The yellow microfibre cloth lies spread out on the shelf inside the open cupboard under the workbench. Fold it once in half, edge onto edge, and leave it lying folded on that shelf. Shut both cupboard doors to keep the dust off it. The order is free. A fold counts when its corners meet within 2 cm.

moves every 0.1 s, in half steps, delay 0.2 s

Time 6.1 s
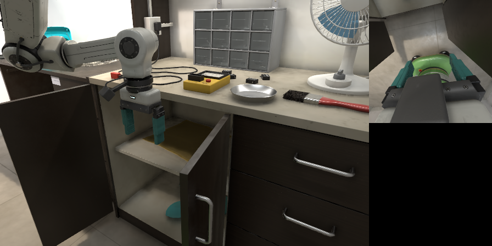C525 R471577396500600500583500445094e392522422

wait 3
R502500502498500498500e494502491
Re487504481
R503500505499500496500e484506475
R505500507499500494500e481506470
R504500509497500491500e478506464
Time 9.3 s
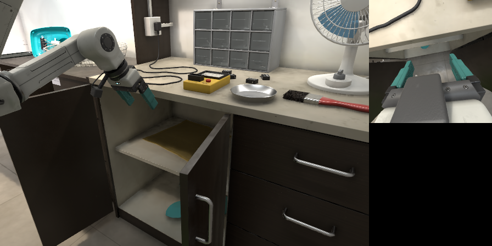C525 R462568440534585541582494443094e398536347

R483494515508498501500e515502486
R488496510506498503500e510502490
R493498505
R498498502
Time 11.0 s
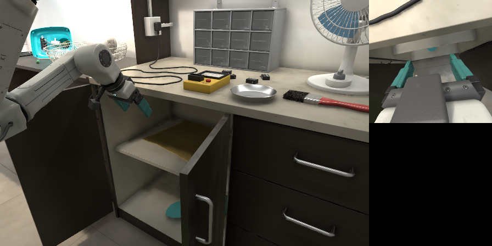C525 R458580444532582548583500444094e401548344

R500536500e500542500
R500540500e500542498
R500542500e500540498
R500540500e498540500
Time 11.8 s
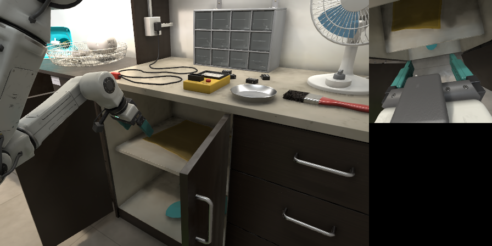C525 R458597444532582548583500444094e401565344

R500538500e500542500
R500538500e500542500
R500542500e498542500
R500544500e498542500
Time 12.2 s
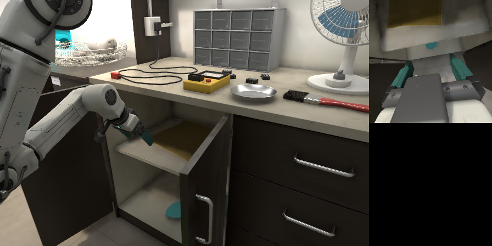C525 R458606444532582548583500444094e401574344

R500542500e500542500
R500540500e500542498
R500540500e500542498
R500542500e500542498
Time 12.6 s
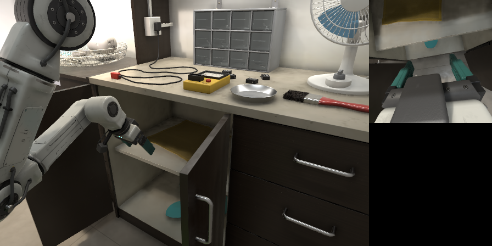C525 R458614444532582548583500444094e401583344

R500542500e500542500
R500540500e498542500
R500540500e498542500
R500540500e500542498
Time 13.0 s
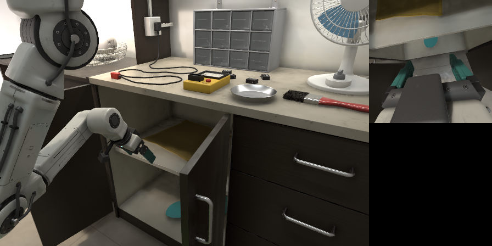C525 R458623444532582548583500444094e401592344

R500540500e500542498
R500540500e500542500
R500540500e498542500
R500540500e500542500
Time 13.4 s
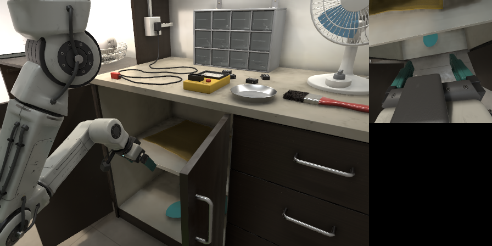C525 R458632444532582548583500444094e401600344

R500538500e500542500
R500530500e502542500
R500522500e502534502
R500512500e500520500
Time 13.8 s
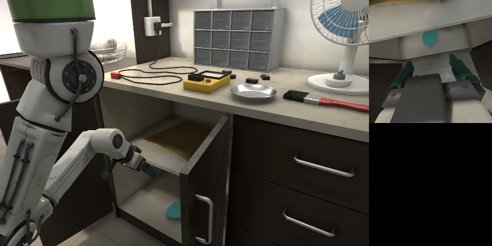C525 R458640444532582548583500444094e401609344

Re498506500
R500502500
hold
hold
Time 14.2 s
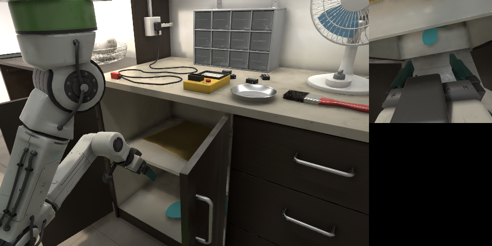C525 R458641444532582548583500445094e401612344

hold
R500502500
R500508500e500508498
R500516500e500516498
R500516500e500518498
Re500510500
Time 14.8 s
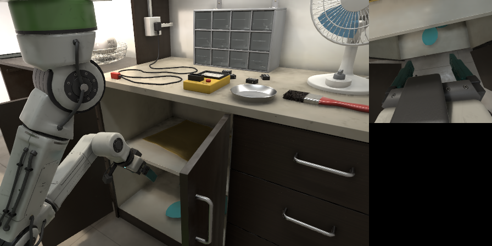C525 R458642444532582548583500444094e401613344

R500500500
hold
hold
R497498514500496498497
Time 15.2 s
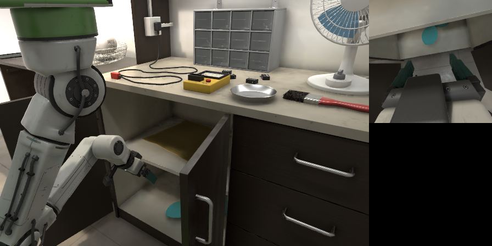C525 R458644444532582548583500444094e401614344

R494496531500492498500
R490494557502488500490
R485492581502482500481
R482488596502478500500
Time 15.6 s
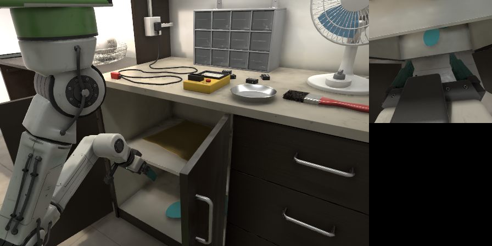C525 R457643450530582550586500449094e405617349

R479488602502478500482
R479488604502478500500
R479488604502476498491
R481486604502476498500
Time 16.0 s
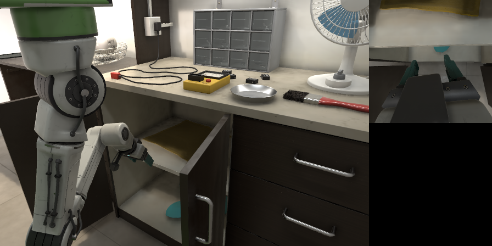C525 R452641471522581554593500463068e420625365

R479488604504476501492
R479488604504476501500
R477488604502476500491
R479486604502476500500
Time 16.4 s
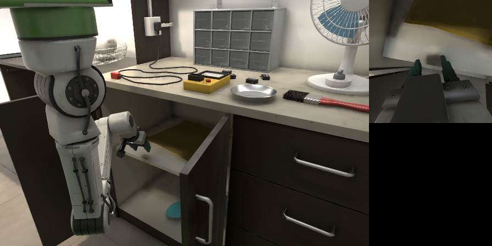C525 R448639493513580559598500479051e437628383

R479488602504478501496
R482492596504480501500
R488496589502486502500
R494502578502492502500
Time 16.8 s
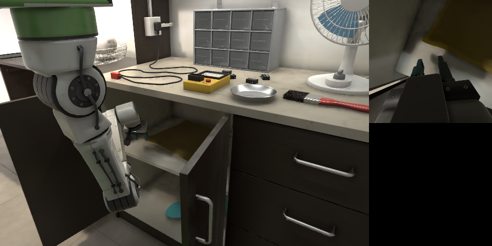C525 R444637514504579561600499494038e452623402

R496508564
R498508544
R499504528
R499502514
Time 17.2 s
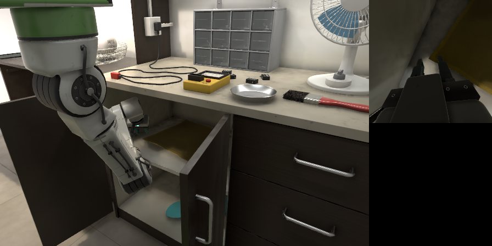C525 R444638528502579561600500498038e458618413

hold
hold
hold
R499506504
R499516508
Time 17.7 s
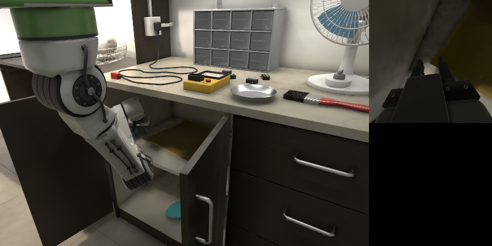C525 R443638530501579561600500498038e458617414

R496526511e505498505
R496534513
R498534510
R499528504500500500495
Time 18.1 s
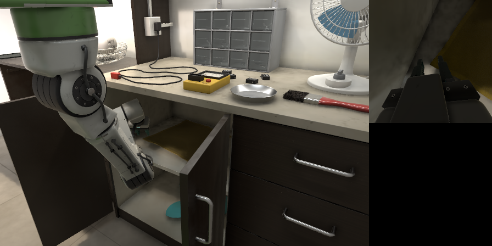C525 R443643532501579561600500498038e458617415

R502520500
R504512501500500500486
R506504499
R508504499500498500484
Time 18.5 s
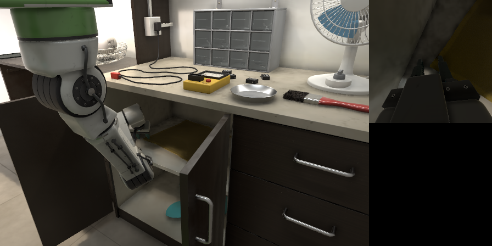C525 R443647533502579562600500498030e458617415

R510504500
R511504498500500502492
R513504498
R508504499498500500495
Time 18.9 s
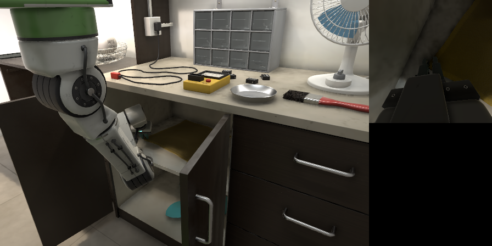C525 R445647533501578562600500498006e458617414

R508504499
R506504499
hold
hold
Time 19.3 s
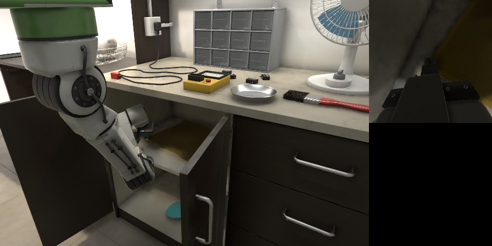C525 R447647533501579562600500498002e459617414

hold
R505498495500502500500
R510490490500504500500
R518474481500508500500
R525460474502510500500
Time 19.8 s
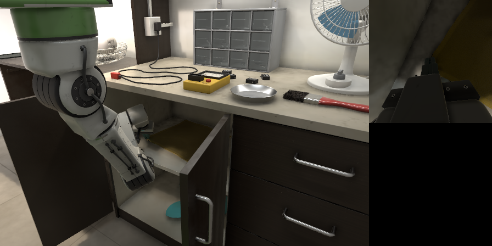C525 R448647532502579562600500497002e459618414

R530452469504512501500
R533448465506514499500
R540442460509516497500
R543440455513518498500
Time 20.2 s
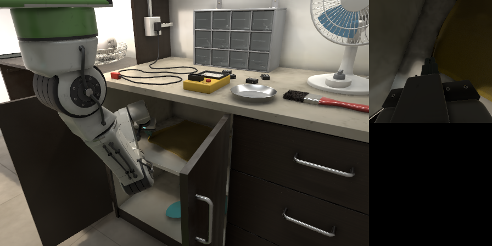C525 R454637525507577564599500489002e458620409

R547442452515520497500
R548446448515520497500
R555456443513522496500
R560468440511526496500
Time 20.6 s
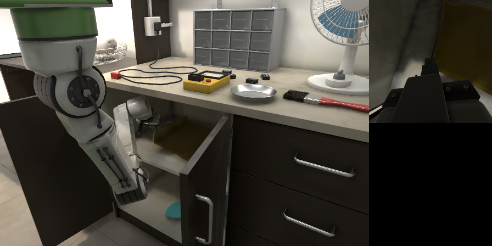C525 R463625515517570569597500476002e454623401

R560482438507526497500
R558494439502524498500
R557506441498524502500
R552516447493522503500
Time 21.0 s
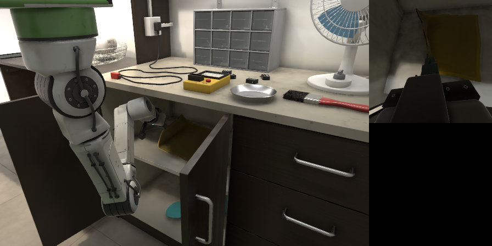C525 R476621503531566569591500459002e448626392

R550520450491522504500
R545520453491520504500
R537514464493516505500
R523510476495510503500
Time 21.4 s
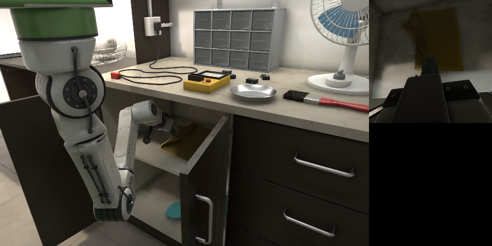C525 R486624492539570560584500446002e445627388

R510504488
hold
hold
hold
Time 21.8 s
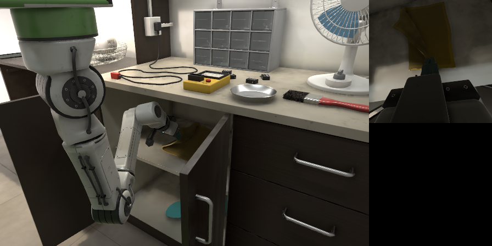C525 R490626489540572557581500442002e445627387

hold
R505500497500502500500
R514500492
R526500482500504500500
R535500476500506500500
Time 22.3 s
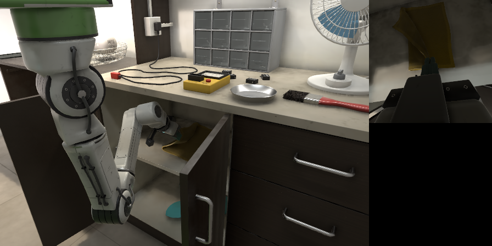C525 R491626488541572556581500441002e445627387

R542500471500506500500
R544502471500506500500
R537512474498506500500
R530526479498506502500
